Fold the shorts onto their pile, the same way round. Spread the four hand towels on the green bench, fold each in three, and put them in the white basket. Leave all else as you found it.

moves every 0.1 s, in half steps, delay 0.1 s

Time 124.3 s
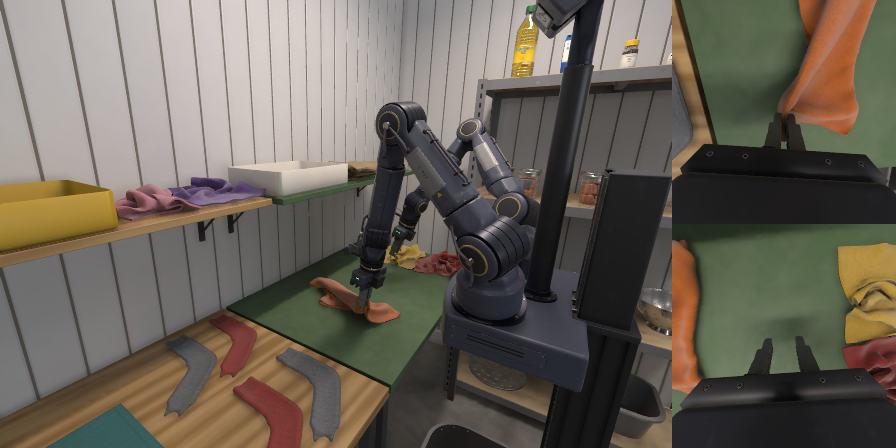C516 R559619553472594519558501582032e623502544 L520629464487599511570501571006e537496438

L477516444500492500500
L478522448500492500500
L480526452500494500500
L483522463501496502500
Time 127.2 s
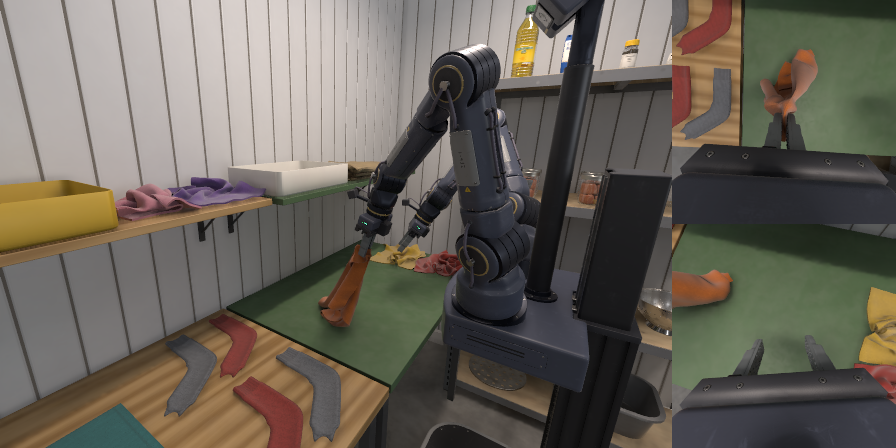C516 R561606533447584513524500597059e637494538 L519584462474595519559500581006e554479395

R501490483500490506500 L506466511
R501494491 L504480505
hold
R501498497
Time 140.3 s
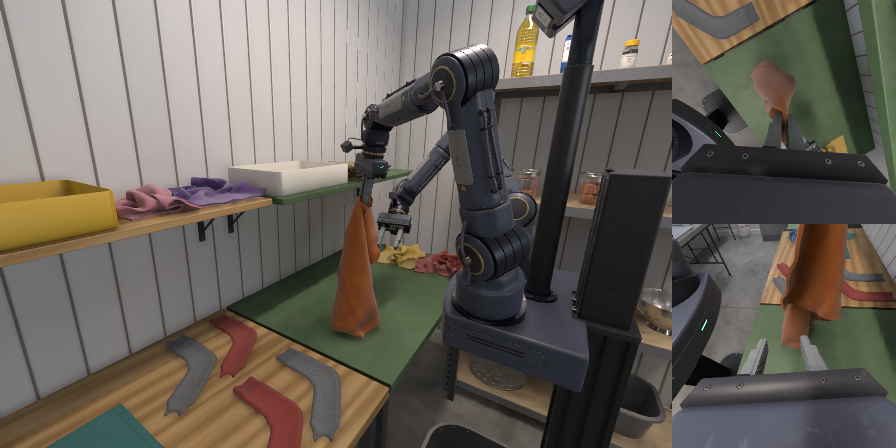C516 R542592495465558426409500542046e611497534 L520550476486598511463485591006e555478398

hold
hold
hold
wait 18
R497500492493500504497
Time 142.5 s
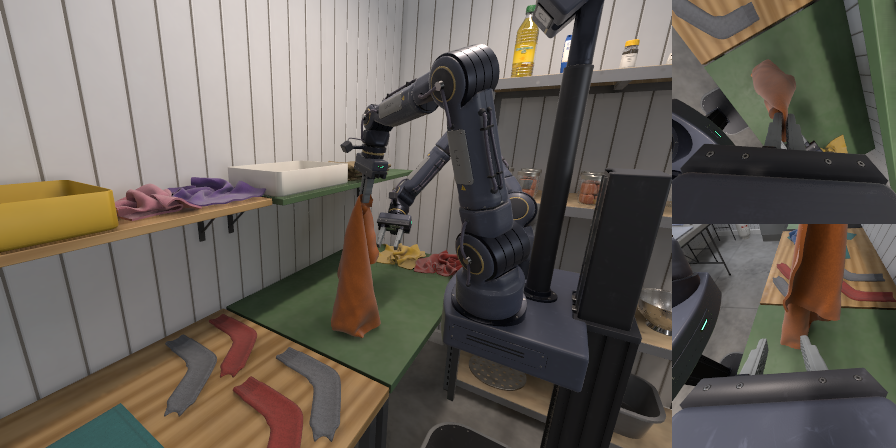C516 R542592495465558426409500542046e611497534 L520550476486598511463485591006e555478398

R493500485487502506495
R490502478480502511500e494534534
R486500471475504513497e491546543
R485500469471504514500
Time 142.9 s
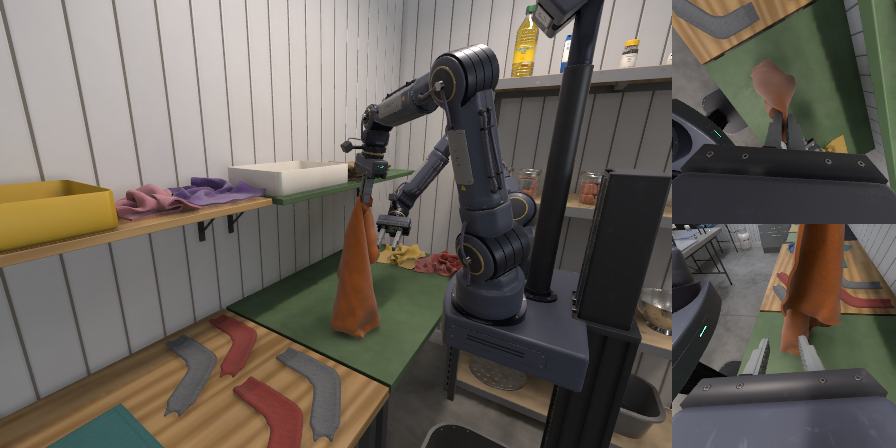C516 R540592492462550422410499543041e610501537 L520550476486598511463485591006e555479398

R483498468471504514500
R483498470471504514500
R483498470473504513500
R486500471482502510500
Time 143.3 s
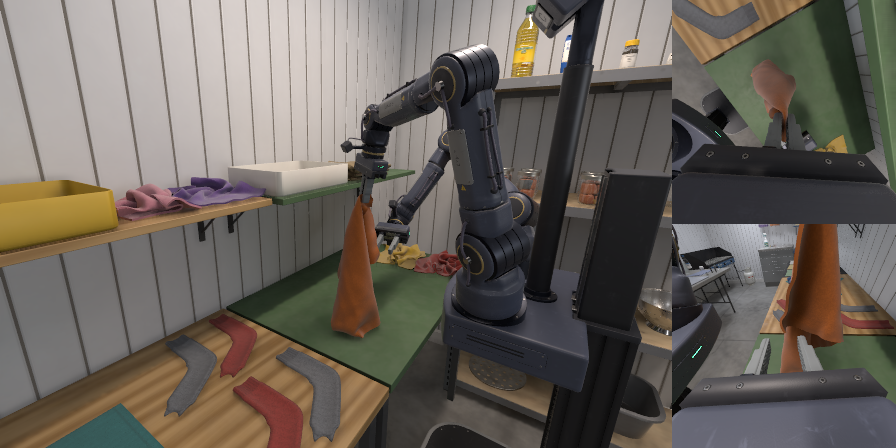C516 R536592486456529415411500546038e607512546 L520550476486598511463485591006e555478398

R485502469491500505497
R483502470
R483502470498500501500
R485502469
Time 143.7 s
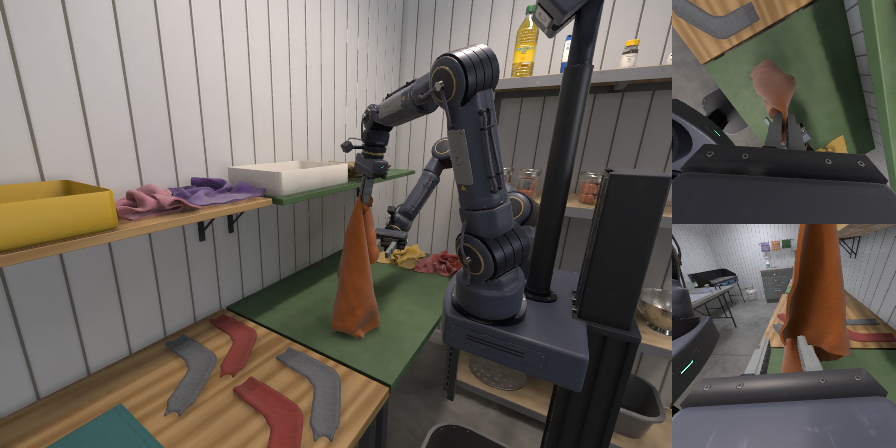C516 R533593480455519413411500546038e603518548 L520550476486598511463485591006e555478398

R486502471499500503500
R488500477499500503500
R492500484
R497500491
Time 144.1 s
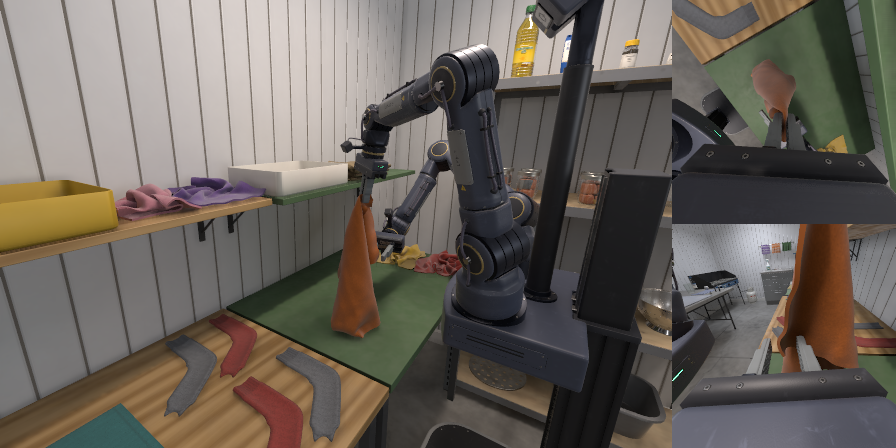C516 R530593474455517413411500546035e599521548 L520550476486598511463485591006e555478398

hold
R501498497
hold
R502498499500500500489
hold
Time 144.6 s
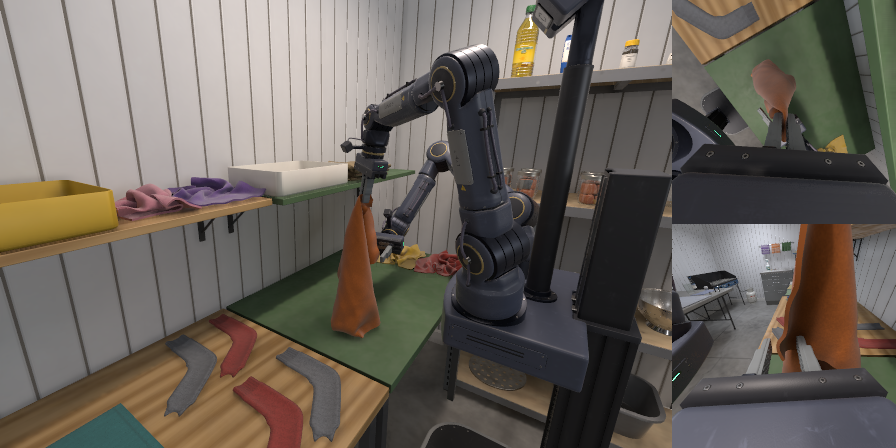C516 R529593473454517413411500546035e598521547 L520550476486598511463485591006e555478398

hold
hold
R501498497500500500488
hold
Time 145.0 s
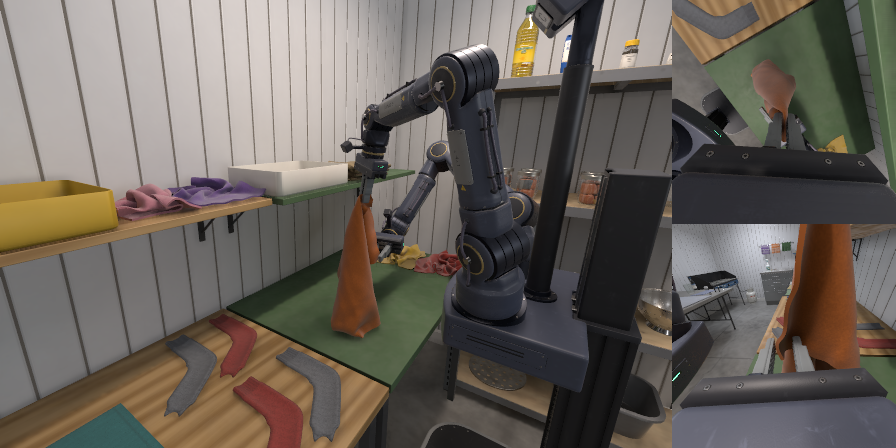C516 R529593473454517413411500546012e598521547 L520550476486598511463485591006e555478398

hold
R502500499
hold
hold
hold
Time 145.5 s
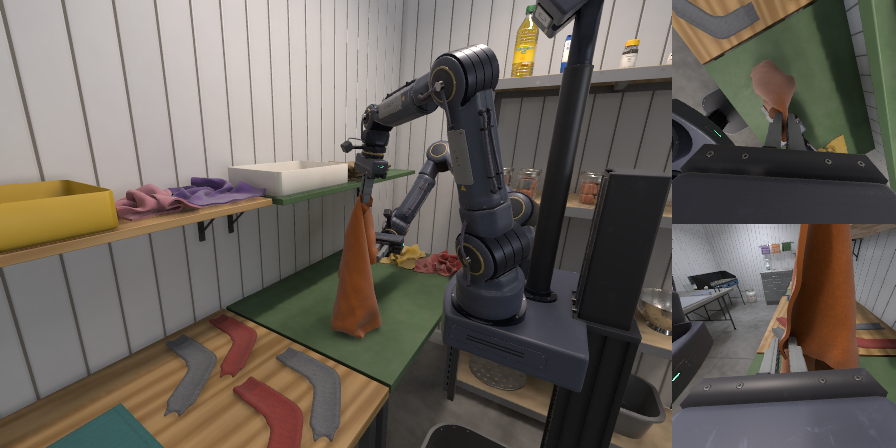C516 R529593473454517413411500546012e598521547 L520550476486598511463485591006e555478398

hold
hold
hold
hold
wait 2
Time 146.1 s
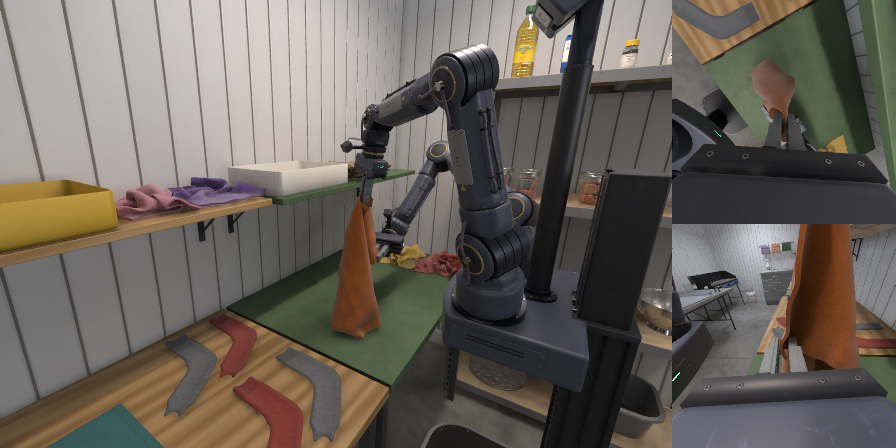C516 R529593473454517413411500546012e598521547 L520550476486598511463485591006e555478398

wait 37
R502498499500500500494
R502498499500500500494
R501498497500500500494
hold
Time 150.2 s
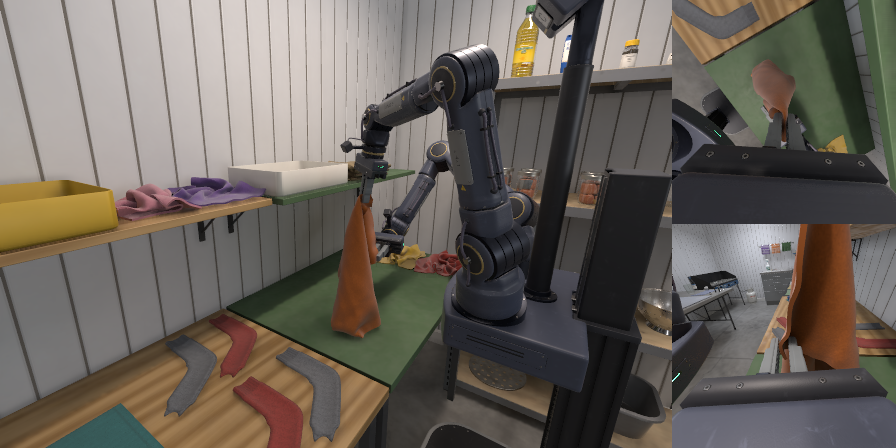C516 R529593473455517413411500546012e598521547 L520550476486598511463485591006e555478398

hold
R502500499
hold
hold
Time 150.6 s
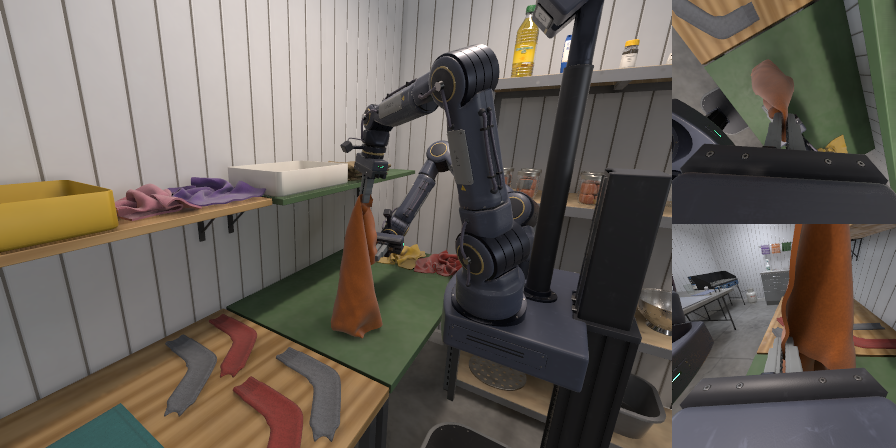C516 R529593473455517413411500546004e598521547 L520550476486598511463485591006e555478398

hold
hold
hold
hold
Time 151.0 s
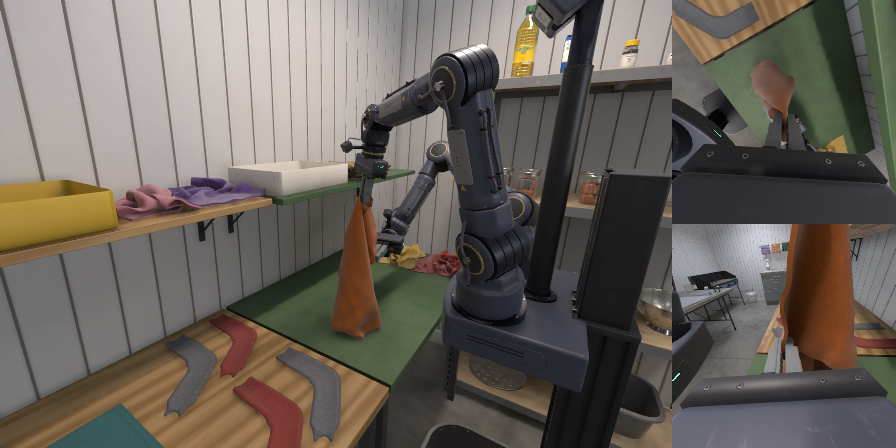C516 R529593473455517413411500546004e598521547 L520550476486598511463485591006e555478398

hold
hold
hold
hold
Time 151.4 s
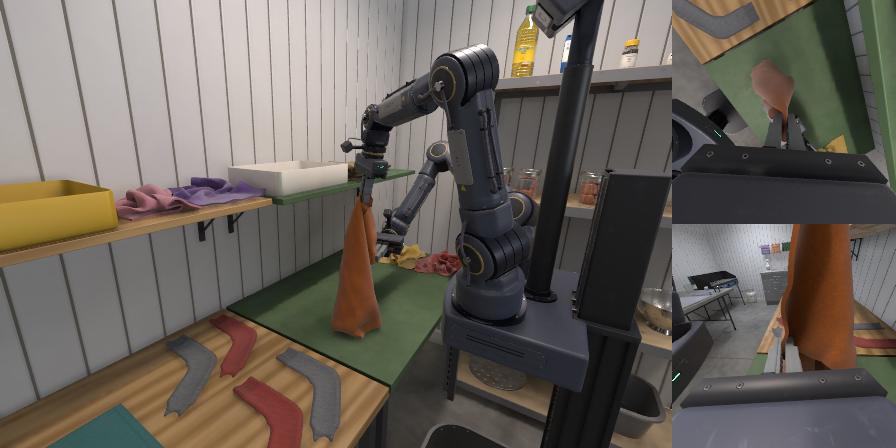C516 R529593473455517413411500546004e598521547 L520550476486598511463485591006e555478398

hold
hold
hold
hold
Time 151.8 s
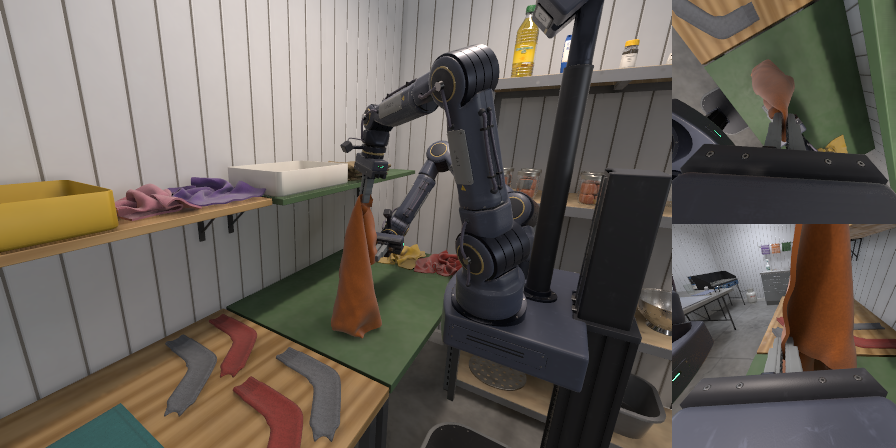C516 R529593473455517413411500546004e598521547 L520550476486598511463485591006e555478398

hold
hold
hold
hold
hold
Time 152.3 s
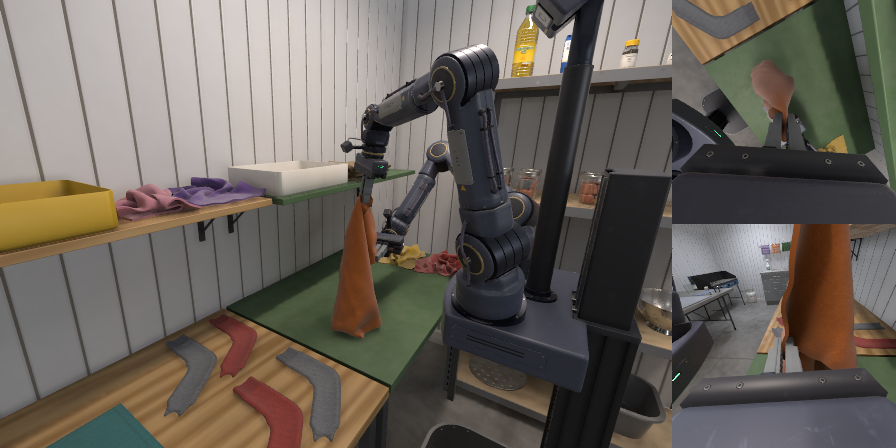C516 R529593473455517413411500546004e598521547 L520550476486598511463485591006e555478398

hold
hold
hold
hold
hold
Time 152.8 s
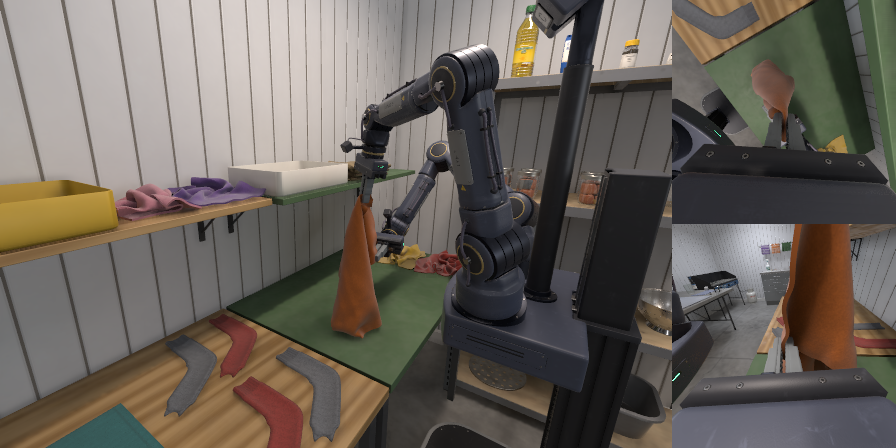C516 R529593473455517413411500546004e598521547 L520550476486598511463485591006e555478398

hold
hold
hold
hold
hold
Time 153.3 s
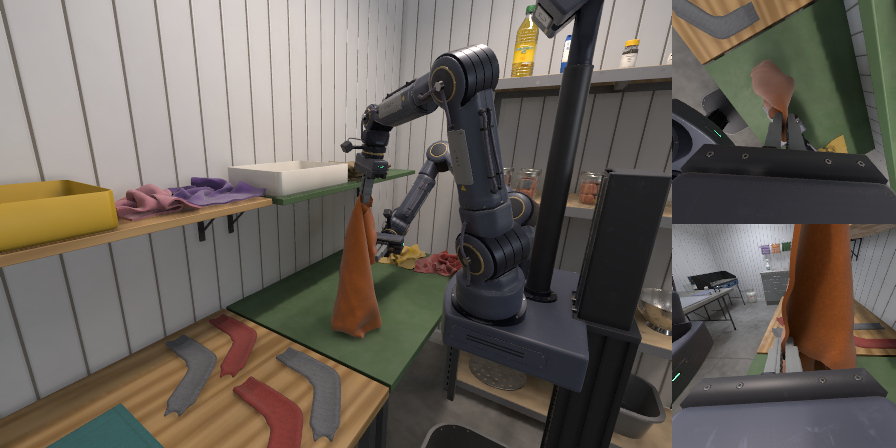C516 R529593473455517413411500546004e598521547 L520550476486598511463485591006e555478398

hold
hold
hold
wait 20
R508492504504502499500 L500496494498506501500
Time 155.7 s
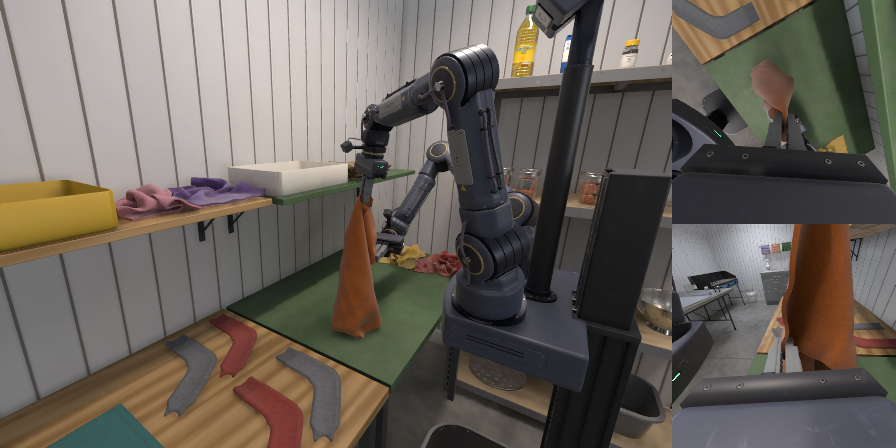C516 R529593473455517413411500546004e598521547 L520550476486598511463485591006e555478398

R513484508509506497500 L496492489499510503500
R520472514516508492500 L494486481499514503500
R523464520522508490500 L494484477497518503500
R524460521524510490500 L494482477497520505500
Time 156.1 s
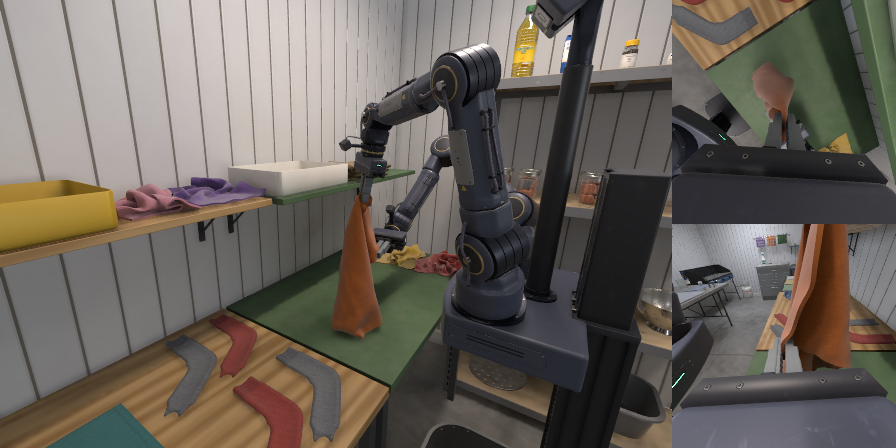C516 R531590475452524416413500549004e602514546 L519549475486598511469485594006e556478396

R524460521524510490500 L493482479497520505500
R522458520522510490500 L495484480497520505500
R522458520522508490500 L496484482497520505500
R521458518522508490500 L499484484497520505500
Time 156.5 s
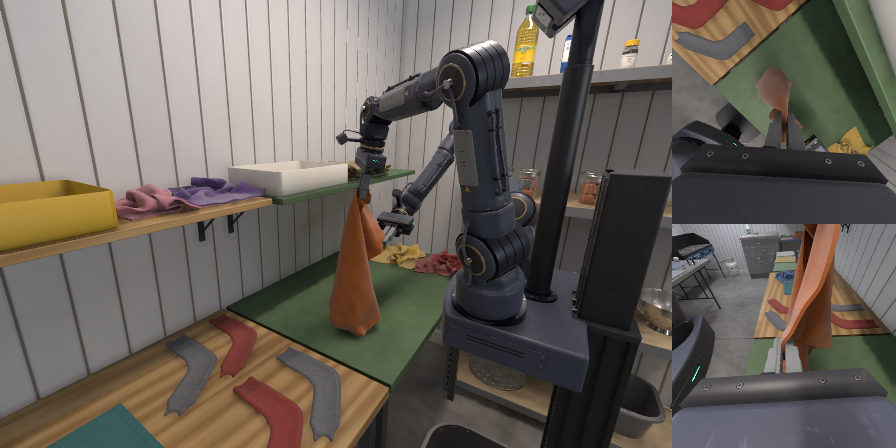C516 R536582480449541425417497555004e614497536 L517545470484598511483486598006e557478392

R521458518521508489500 L499484485497520505500
R519456519521508489500 L501484485497520505500
R519456519524508490500 L502484487497522505500
R518454517524508490500 L504482486497522505500
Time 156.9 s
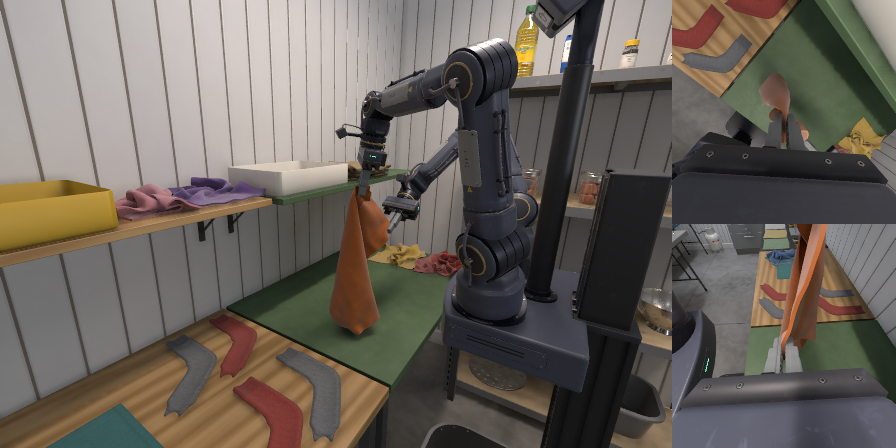C516 R540574484448556435420495559004e626486524 L517543467483598512497488599006e558479389

R518454517522508490500 L504482486497522505500
R517454518522506490500 L504484486497520505500
R517452518524508490500 L504486488497520505500
R516452516524508490500 L507486489497522505500
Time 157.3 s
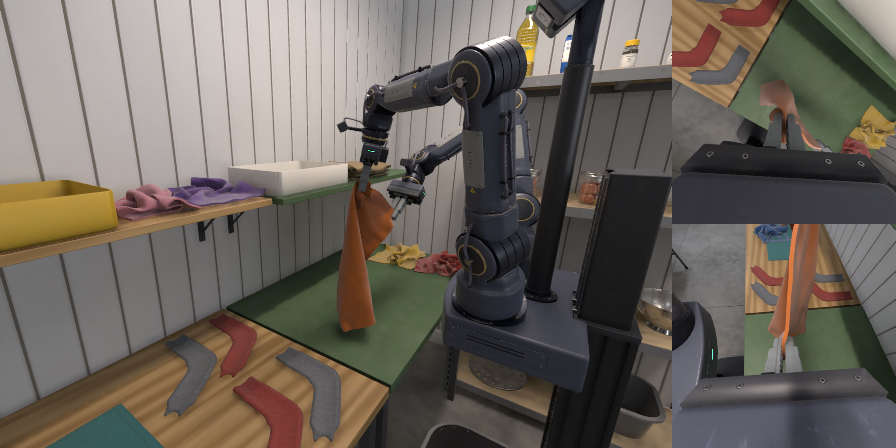C516 R543564488450569449422490562004e638480514 L517539465481597513513490599006e560479385

R515454514522508490500 L507486489497522505500
R512470511516506492500e521494476 L506488492497516505500
R506482506511504494500e507492472 L504492494499510503500
R504486501508502497500e502492470 L505496496499506503500
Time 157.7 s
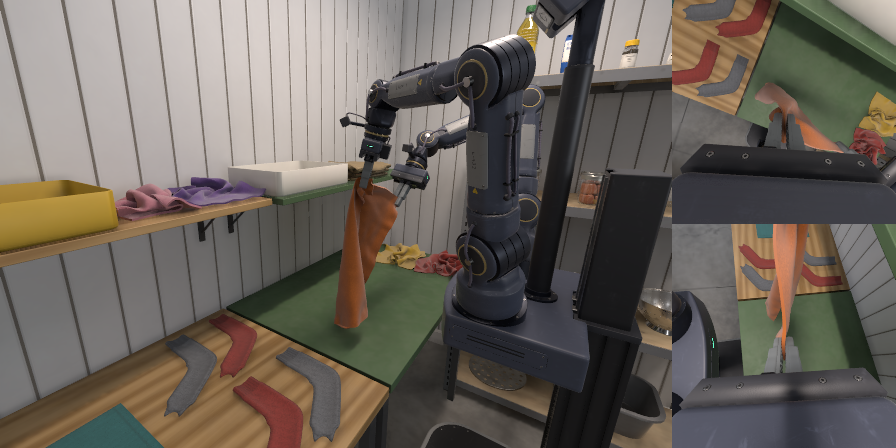C516 R546555492452580463425485565004e646478509 L518537463480597514528492596006e561479383

R504486501508502497500e502492470 L503496497499506503500
R504490501507502496500e498492469 L505496496499506503500
R505490503507502496500e497494465 L505496496498506501500
R505484503508502497500e502494461 L505496496499508503500
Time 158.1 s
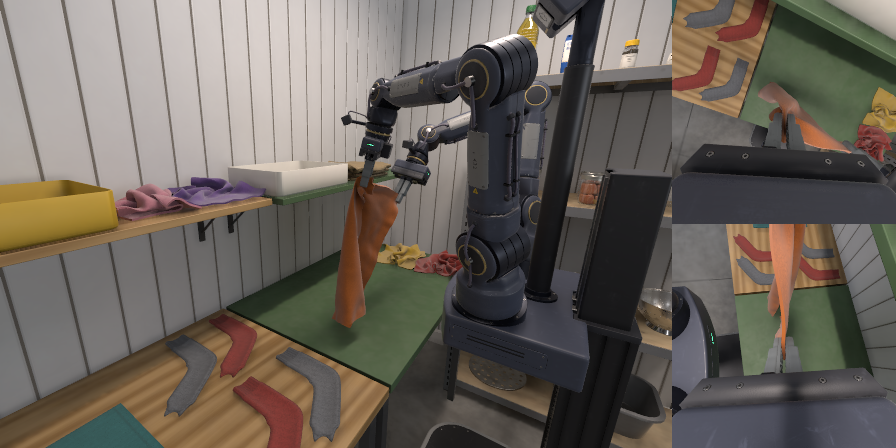C516 R546553492454583468426483565004e646477503 L518536462479597514532493594006e562479382

R506474504514502497500e504492448 L505494496499510504500
R508466506521504493500e502490430 L508492493500512506500
R508462506525504492500e497492417 L510492492500514506500
R508458506527502491500e495496411 L510490492500516506500
